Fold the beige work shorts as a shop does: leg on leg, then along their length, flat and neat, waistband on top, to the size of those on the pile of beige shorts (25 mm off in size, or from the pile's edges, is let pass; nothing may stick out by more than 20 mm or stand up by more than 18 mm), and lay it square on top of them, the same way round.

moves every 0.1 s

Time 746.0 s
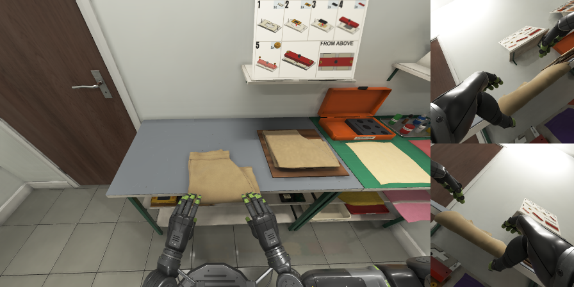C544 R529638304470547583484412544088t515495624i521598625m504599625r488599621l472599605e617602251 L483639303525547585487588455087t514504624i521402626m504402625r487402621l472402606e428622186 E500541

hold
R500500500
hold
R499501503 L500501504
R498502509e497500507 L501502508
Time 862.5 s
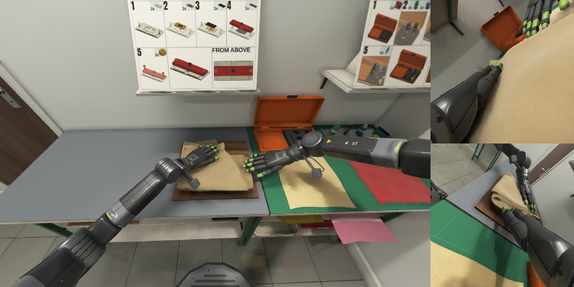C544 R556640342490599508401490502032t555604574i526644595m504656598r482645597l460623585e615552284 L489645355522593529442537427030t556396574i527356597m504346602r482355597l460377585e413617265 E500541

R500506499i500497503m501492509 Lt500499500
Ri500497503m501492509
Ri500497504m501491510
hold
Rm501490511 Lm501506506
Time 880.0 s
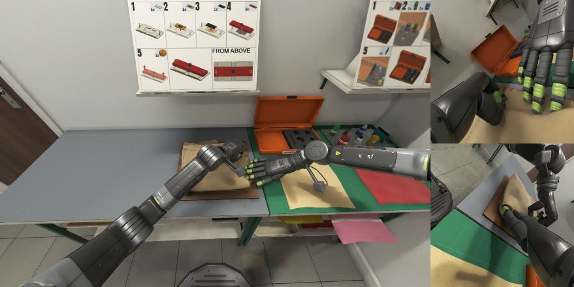C544 R555637334497598518400496504029t555604574i527643597m503653602r482644598l460623585e622550276 L527631358525592529440538430000t521456580i517452625m506456574r490460566l478461560e442615278 E500541

R500506495i504497502
R501506494
R501506493m511491508
R501507492i502498502
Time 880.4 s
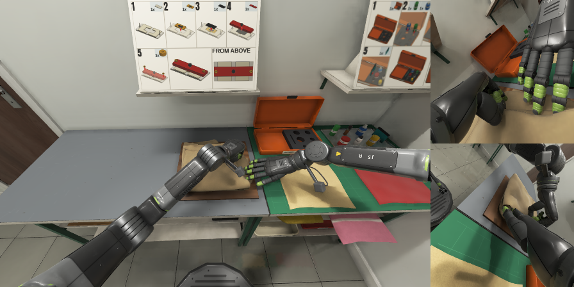C544 R555637333497598518400497505029t555604574i528643597m503653602r482644598l460623585e622550276 L527631358525592529440538430000t521456580i517452625m506456574r490460566l478461560e442615278 E500541

R502506491
R502506491
R502506491i501498503m511491508
R502507491
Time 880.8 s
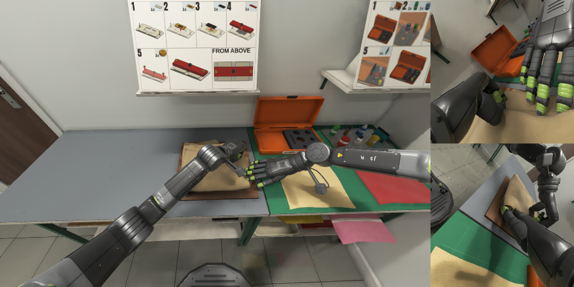C544 R556637332498598518400497505030t555604574i527644596m504654601r482644598l460623585e623550275 L527631358525592529440538430000t521456580i517452625m506456574r490460566l478461560e442615278 E500541

R502507490m511491509
R502506490i502497503
R502506491
R501506491m511490510
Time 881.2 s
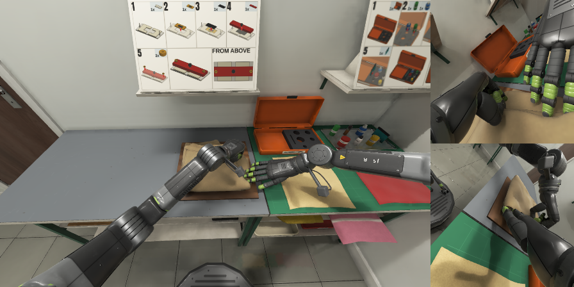C544 R556638330497598518400497504030t555604574i527643597m505655601r482644598l460623585e624550274 L527631358525592529440538430000t521456580i517452625m506456574r490460566l478461560e442615278 E500541

R501506492
R501506492m510489510
R502506492m510489510
R502506493 Li499497501
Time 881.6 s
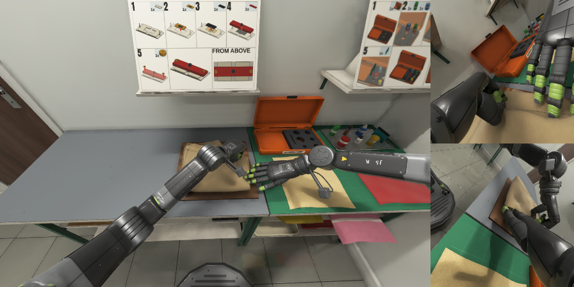C544 R557638329497598518400496504030t555604574i527643597m505654601r482644598l460623585e624550273 L527631358525592529440538430000t521456580i517452625m506456574r490460566l478461560e442615278 E500541

R501506494m509489510
Rm509489511
R501507495
Ri501498502
hold
Rm509488511
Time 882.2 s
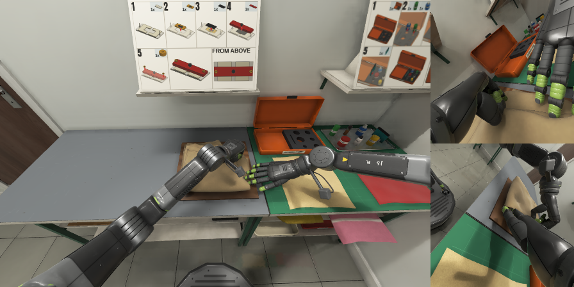C544 R557638328497598518400496504030t555604574i527643597m505654601r482644598l460623585e625550272 L527631358525592529440538430000t521456580i517452625m506456574r490460566l478461560e442615278 E500541

R501506495
R501506494
R501506493m509488511
R502506492i501499502
R502507491m509488511
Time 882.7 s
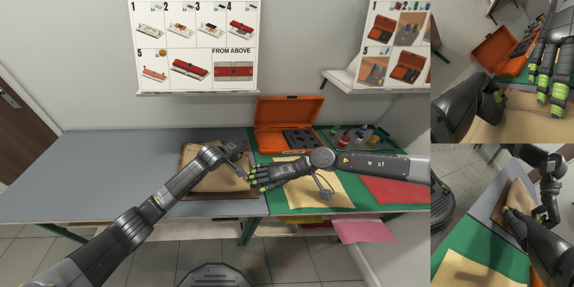C544 R557638327497598518400497504030t555604574i527643597m504654601r482644598l460623585e625549272 L527631358525592529440538430000t521456580i517452625m506456574r490460566l478461560e442615278 E500541

R502507492
R502506493
R502506492i500499501m510488512
hold
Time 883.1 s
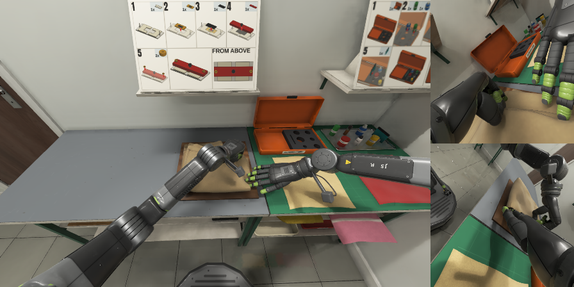C544 R558638326497598518400497504029t555604574i527643598m504654601r482644598l460623585e626549271 L527631358525592529440538430000t521456580i517452625m506456574r490460566l478461560e442615278 E500541

R501506494
hold
R500506495i501500500m510487512
hold
Ri501500499
